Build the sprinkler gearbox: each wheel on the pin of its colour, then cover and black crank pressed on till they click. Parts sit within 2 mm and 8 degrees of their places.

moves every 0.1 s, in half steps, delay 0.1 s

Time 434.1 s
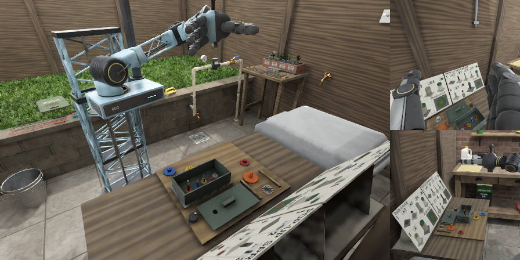C532 R517518407508509401401512494152t500408676i530590678m500590678r470590678e474533583

hold
Ri500503499r500503499
Ri500513494r500513494
Ri500520490r500520490
Ri500527483r500527483
Ri500521485r500521485
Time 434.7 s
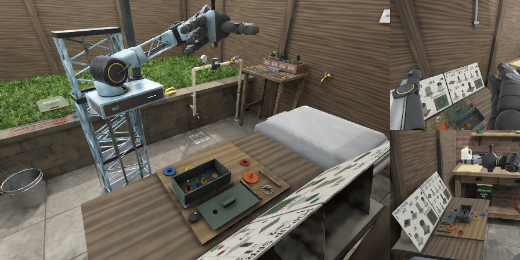C532 R517518407508509401401512494152t500408676i530606671m500590678r470606671e474533583

Ri500514489r500514489
Ri500507494r500507494
hold
hold
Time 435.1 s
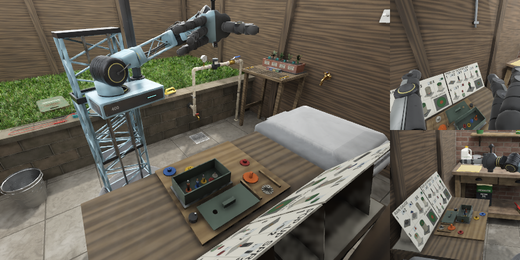C532 R517518407508509401401512494152t500407676i530624658m500590678r470624658e474533583

R504506495505502504500t500504500m500497500
R510516490510506510500t500507500m500493500
R520530483518510516500t500510500m500490500
R526542477526514522500t500510499m500490499
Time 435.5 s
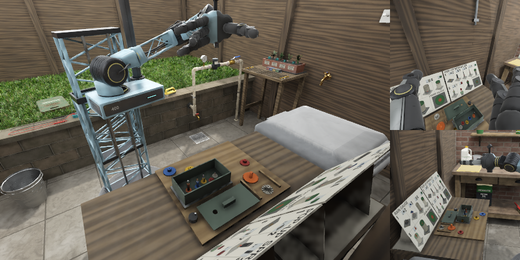C532 R519520406504514401400508497148t500413676i530625657m500584679r470625657e475532581

R534554470534516525500t500509499m500490499
R539564464540518527500t500508500m500490500
R544572460541518525500t500507500m500490500
R544572460542516521500t500506500m500489500
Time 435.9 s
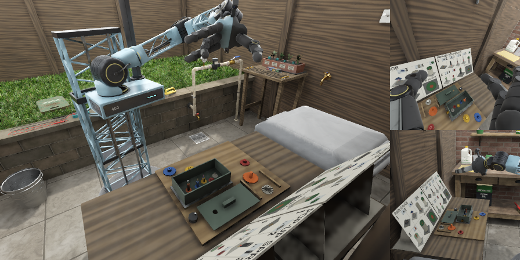C532 R525533400488536408401490508124t500424676i530625657m500571678r470625657e484527570

R543572462541514518500t500507500m500489500
R540572462541512515500t500507500m500489500
R540576462539510508500t500508499m500489500
R540578462536510504500t500509499m500489500
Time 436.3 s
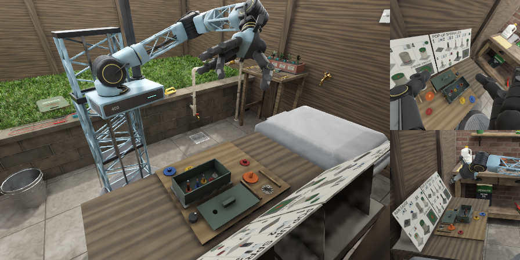C532 R534548393473557423404474514103t500431676i530625657m500558678r470625657e495520550

R537576463534508500500t500509500m500489500
R537578463533506499500t500509500m500489500
R536578464529506494500t500509500m500488500
R535580466526506492500t500509500m500488500
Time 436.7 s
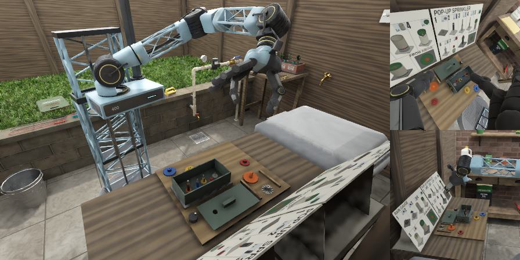C532 R541564386468573439405470513079t500441676i530625657m500544678r470625657e502516529

R535580466524506488500t500509500m500488500
R535580466522504486500t500510500m500488500
R532580466519504484500t500511500m500489500
R532582466516504482500t500512500m500495500
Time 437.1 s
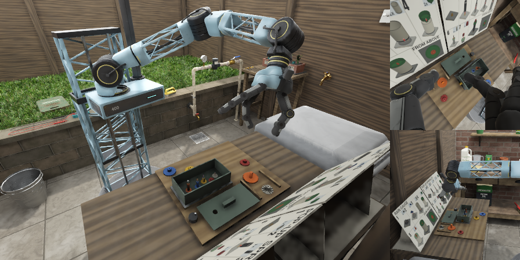C532 R548581379472584453404475514054t500452676i530625657m500530678r470625657e507516512

R532582469513506479500t500512500m500496500
R532582469508506479500t500512500e511520454
R530582470506506478500t500512500e511526464
R527578473505506476500t500504499i500499501m500493498r500499501
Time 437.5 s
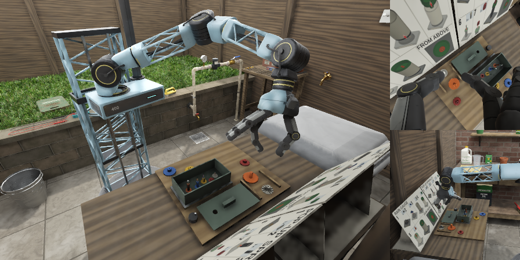C532 R555598373481590461402486516035t500465676i530625657m500524678r470625657e509519500

R522566476502508477500t500513496i500494505m500478492r500494505
R517552483501506481500t500502500i500501500m500501500r500501500
R514534488499504487500t500501500i500501499m500503501r500501499
R508520493499502492500t500499502i500503497m500512504r500503497
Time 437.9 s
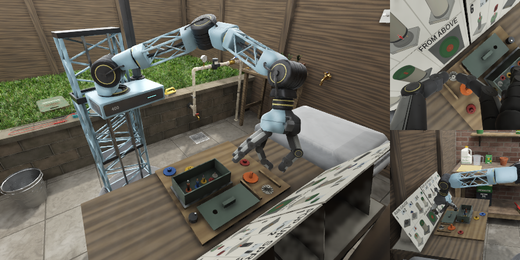C532 R560610369491593464402499521018t500474675i530623659m500515675r470623659e511523494

R504510495
R501504498
R500502497t500501500
hold
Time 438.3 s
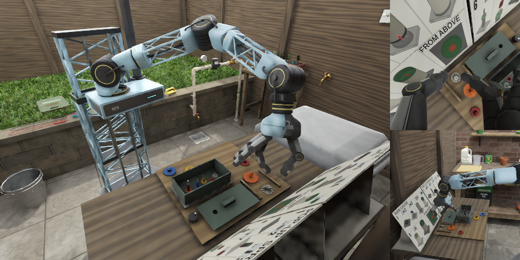C532 R561613368493593463402502522027t500473676i530624657m500523678r470624657e511524493

hold
hold
R498516506
R495534514t500503499i500499502m500495499r500499502
R495558521500498500500t500501500i500500501m500499500r500500501
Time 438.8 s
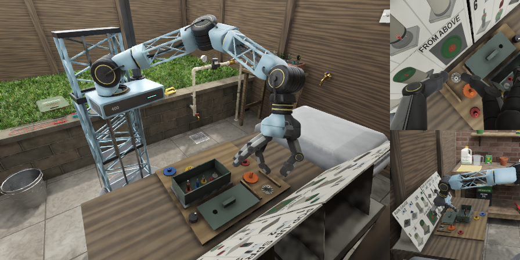C532 R561613368493593463402502522027t500473676i530625656m500524678r470625656e511524493

R494568522t500503499i500499501m500496499r500499501
R494562518500498500500t500500501i500499500m500502500r500499500e507528518
R496546512i500501499r500501499
R498528506i500503497m500502501r500503497
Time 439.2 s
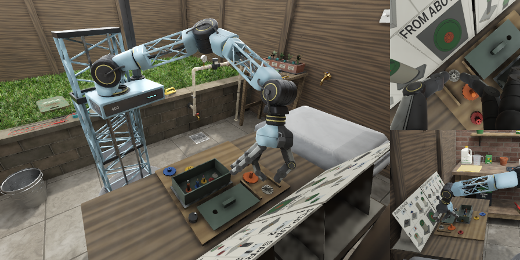C532 R559626372494593463402502521022t500475675i530621660m500521677r470621660e512529497

R498518503i500503497r500503497
R498508499i500504496r500504496
R500504500i500503497r500503497
Ri500503497r500503497
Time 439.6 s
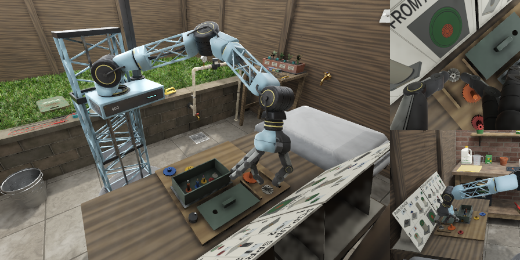C532 R559630373494593463402502521025t500474676i530620661m500523678r470620661e513531497

hold
Ri500503497r500503497
Ri500503497r500503497
Ri500506495r500503497
R500506500r500503497
R500520500i500505496
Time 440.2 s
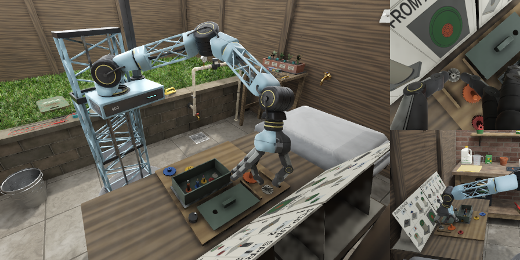C532 R559630373494593463402502521025t500474676i530619662m500523678r470617663e513531497

R500528500i500503497
R498522499
R498512499
R500508500r500506495
